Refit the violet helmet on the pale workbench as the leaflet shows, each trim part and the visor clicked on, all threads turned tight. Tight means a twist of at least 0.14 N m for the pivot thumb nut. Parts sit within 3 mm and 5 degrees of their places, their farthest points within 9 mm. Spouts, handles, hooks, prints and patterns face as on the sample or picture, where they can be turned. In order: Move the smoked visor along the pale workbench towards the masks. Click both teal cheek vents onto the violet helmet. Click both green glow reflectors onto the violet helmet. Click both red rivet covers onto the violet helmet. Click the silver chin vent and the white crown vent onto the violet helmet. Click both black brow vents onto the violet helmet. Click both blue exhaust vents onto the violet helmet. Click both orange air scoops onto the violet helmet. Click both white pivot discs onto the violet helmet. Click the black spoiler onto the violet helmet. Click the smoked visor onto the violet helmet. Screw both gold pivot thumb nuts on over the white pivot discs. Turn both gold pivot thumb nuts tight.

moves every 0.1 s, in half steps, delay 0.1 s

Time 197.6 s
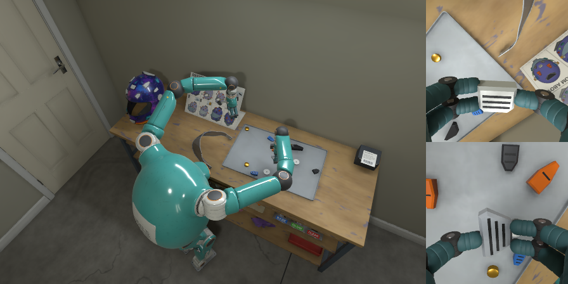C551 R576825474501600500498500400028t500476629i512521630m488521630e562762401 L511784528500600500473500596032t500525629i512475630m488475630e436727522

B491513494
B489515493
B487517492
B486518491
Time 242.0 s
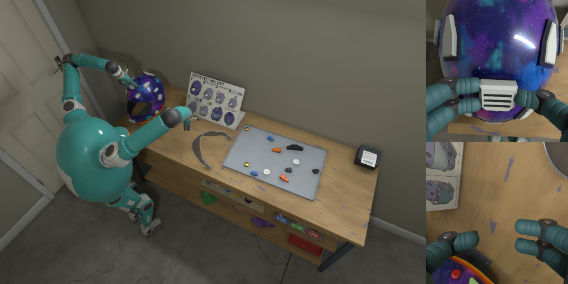C551 R441818548489586549492549413037t500473630i512526631m488526631e437719463 L353774589520591535588500452032t500526629i512476630m488476630e271724593

Lt500491496i500509497m500509497
Lt500497499i500503499m500503499
Lt500501500i500499500m500499500
Lt500502500i500498500m500498500
Lt500503499i500497499m500497499
L499500498500500500500t500504500i500497499m500496499
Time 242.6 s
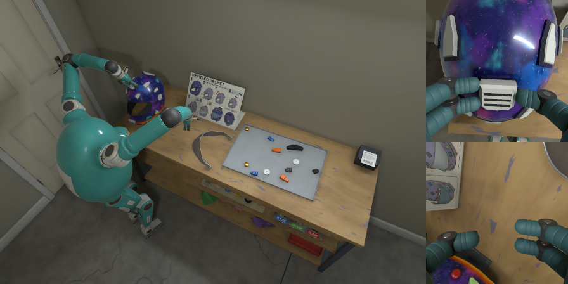C551 R441818548489586549492549413037t500473630i512526631m488526631e437719463 L353773589520591536588499452036t500528630i512474631m488475631e271724593

Lt500503500
Li500498500m500498500
hold
L500500500i500499500
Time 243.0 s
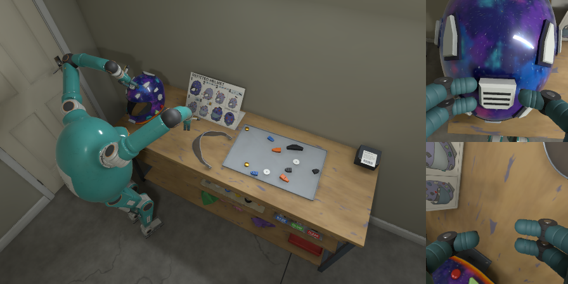C551 R441818548489586549492549413037t500473630i512526631m488526631e437719463 L353773588520591536588499452043t500531629i512471631m488471630e271724593

hold
Lt500499500
R503498501500498500500 L501496497
R505488503499492496500 L503478491500502500500
R510474505499486492500 L514462479501508502500
R516458510498478488500 L547462468502518506500
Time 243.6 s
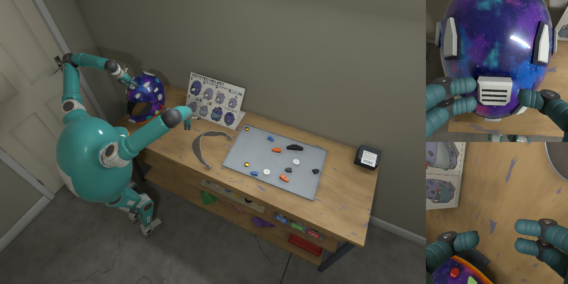C551 R441816549488587548497548412037t500473630i512526631m488526631e437719463 L354770587520591535587500451042t500530629i512471631m488471630e272723593

R523450512498472486500 L579472465501528510500
R523448514498470486500e505502488 L593488469501532510500e595486495
R520452510498472486500 L589502476502530508500e584492492
R515460508498478488500 L570508484501524504500
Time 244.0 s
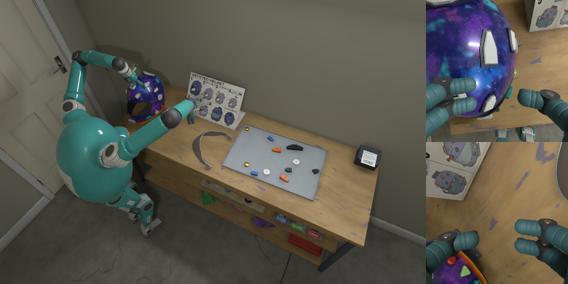C551 R446805551488589544519546413037t500473630i512526631m488526631e437718461 L371765580521592532575506434042t500530629i512471631m488471630e288720592

R510474505498486494500 L547510489501516502500
R504486505499492498500 L524504497
hold
L500500500500500500500
